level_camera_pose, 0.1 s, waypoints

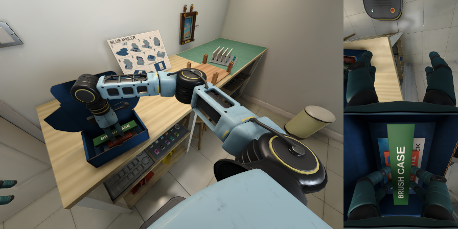R -242 415 284, 0 100 1, 59 0 -81, 35, tips 19 -25 131, 19 26 131, -19 26 131, -19 -25 131. L -425 314 10, 8 99 6, -80 10 -58, 112, tips 19 66 131, 19 -66 131, -19 -66 131, -19 66 131. Base. Head -36 47. Camera 1274, 0 73 68, 100 0 0
R440604321500600501559500419035t500500500i500500500m500500500r500500500 L394579253508599506420510442112t500500500i500500500m500500500r500500500 B500500500 E500500

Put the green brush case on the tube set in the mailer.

R440606321501600500559500419020t500508498i500487497m500487497r500512497 Lm500500499 E504501
